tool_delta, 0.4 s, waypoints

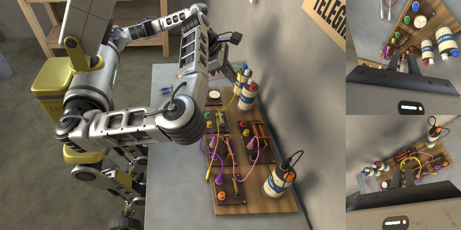R 184 453 559, 62 79 -5, -22 11 -97, 10. L 140 590 839, 19 87 -46, 93 -1 37, 24. Base. Camera 845, -1 75 66, 100 2 0

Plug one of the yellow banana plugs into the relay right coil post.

R537524347524492499490 L500500500
